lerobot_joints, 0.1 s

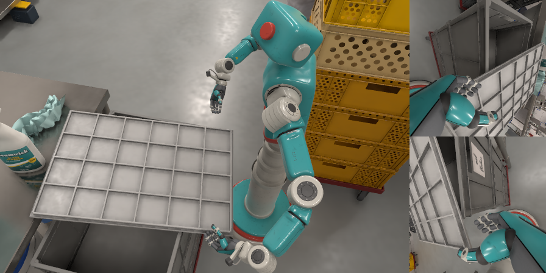R joints 47 59 -70 120 -82 40 -85, 257 -21 870, -31 95 -6, 43 9 -90, 41, tips 10 5 82, 14 56 83, 3 56 83, -8 57 80, -19 58 72. L joints 125 126 -127 61 149 -73 54, 178 456 893, 80 -57 16, -32 -19 93, 41, tips 10 -5 82, 14 -56 83, 3 -56 83, -8 -57 80, -19 -58 72. Torso joints 326. Camera 124 764 1772, 13 -58 -81, -97 -22 0
{"right_j1.pos": 47.2, "right_j2.pos": 58.8, "right_j3.pos": -70.2, "right_j4.pos": 119.9, "right_j5.pos": -81.6, "right_j6.pos": 39.7, "right_j7.pos": -84.5, "right_grip.pos": 65, "right_thumb_x.pos": 10.0, "right_thumb_y.pos": 5.2, "right_thumb_z.pos": 82.4, "right_index_x.pos": 13.8, "right_index_y.pos": 56.2, "right_index_z.pos": 83.0, "right_middle_x.pos": 2.7, "right_middle_y.pos": 56.1, "right_middle_z.pos": 82.9, "right_ring_x.pos": -8.2, "right_ring_y.pos": 56.6, "right_ring_z.pos": 80.4, "right_little_x.pos": -18.6, "right_little_y.pos": 58.1, "right_little_z.pos": 72.4, "left_j1.pos": 125.3, "left_j2.pos": 126.1, "left_j3.pos": -127.5, "left_j4.pos": 61.0, "left_j5.pos": 148.9, "left_j6.pos": -73.3, "left_j7.pos": 54.5, "left_grip.pos": 65, "left_thumb_x.pos": 10.1, "left_thumb_y.pos": -5.2, "left_thumb_z.pos": 82.5, "left_index_x.pos": 13.8, "left_index_y.pos": -56.3, "left_index_z.pos": 83.0, "left_middle_x.pos": 2.7, "left_middle_y.pos": -56.3, "left_middle_z.pos": 82.8, "left_ring_x.pos": -8.2, "left_ring_y.pos": -56.7, "left_ring_z.pos": 80.4, "left_little_x.pos": -18.6, "left_little_y.pos": -58.1, "left_little_z.pos": 72.4, "t1.pos": 325.7}

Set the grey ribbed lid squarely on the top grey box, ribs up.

{"right_j1.pos": 43.5, "right_j2.pos": 61.3, "right_j3.pos": -71.5, "right_j4.pos": 121.2, "right_j5.pos": -80.7, "right_j6.pos": 37.6, "right_j7.pos": -85.2, "right_grip.pos": 65, "right_thumb_x.pos": 10.0, "right_thumb_y.pos": 5.2, "right_thumb_z.pos": 82.5, "right_index_x.pos": 13.9, "right_index_y.pos": 56.9, "right_index_z.pos": 82.9, "right_middle_x.pos": 2.6, "right_middle_y.pos": 56.4, "right_middle_z.pos": 82.8, "right_ring_x.pos": -8.2, "right_ring_y.pos": 56.5, "right_ring_z.pos": 80.4, "right_little_x.pos": -18.6, "right_little_y.pos": 58.6, "right_little_z.pos": 72.0, "left_j1.pos": 125.8, "left_j2.pos": 130.5, "left_j3.pos": -124.7, "left_j4.pos": 61.5, "left_j5.pos": 143.9, "left_j6.pos": -72.2, "left_j7.pos": 58.6, "left_grip.pos": 65, "left_thumb_x.pos": 10.1, "left_thumb_y.pos": -5.2, "left_thumb_z.pos": 82.5, "left_index_x.pos": 13.9, "left_index_y.pos": -56.9, "left_index_z.pos": 82.9, "left_middle_x.pos": 2.7, "left_middle_y.pos": -56.6, "left_middle_z.pos": 82.8, "left_ring_x.pos": -8.3, "left_ring_y.pos": -57.3, "left_ring_z.pos": 80.3, "left_little_x.pos": -18.6, "left_little_y.pos": -58.6, "left_little_z.pos": 72.0, "t1.pos": 325.8}
